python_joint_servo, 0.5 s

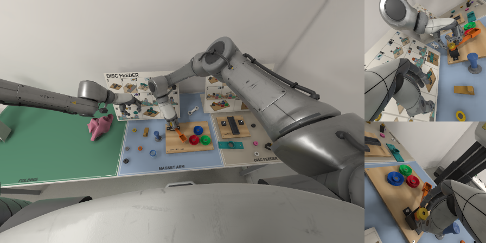R joints 90 10 -123 56 -41 82 22, 517 19 81, 0 0 -100, -92 -39 0, 31, tips 15 27 134, 26 74 136, 7 74 136, -11 44 71. L joints 87 69 -128 113 37 -3 44, 576 239 132, 0 -1 -100, -51 86 -1, 41, tips 14 -22 134, 25 -79 136, 7 -80 135, -11 -43 71. Torso joints 808. Base. Head -5 57. Camera 127 -4 693, 54 -5 -84, -9 -100 0
right.servo_j([1.571, 0.169, -2.143, 0.983, -0.719, 1.434, 0.385])
right.gripper.move(0.031)
right.move_thumb(0.015, 0.027, 0.134)
right.move_index(0.026, 0.074, 0.136)
right.move_middle(0.007, 0.074, 0.136)
right.move_ring(-0.011, 0.044, 0.071)
left.servo_j([1.525, 1.199, -2.227, 1.981, 0.650, -0.047, 0.776])
left.gripper.move(0.041)
left.move_thumb(0.014, -0.022, 0.134)
left.move_index(0.025, -0.079, 0.136)
left.move_middle(0.007, -0.080, 0.135)
left.move_ring(-0.011, -0.043, 0.071)
torso.move(0.808)
base.move(0.000, 0.000, 0.000)
head.move(-0.088, 0.994)

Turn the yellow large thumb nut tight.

right.servo_j([1.571, 0.168, -2.143, 0.982, -0.718, 1.434, 0.384])
right.gripper.move(0.009)
right.move_thumb(0.015, 0.037, 0.132)
right.move_index(0.025, 0.066, 0.134)
right.move_middle(0.007, 0.066, 0.134)
left.servo_j([1.525, 1.198, -2.227, 1.980, 0.651, -0.046, 0.776])
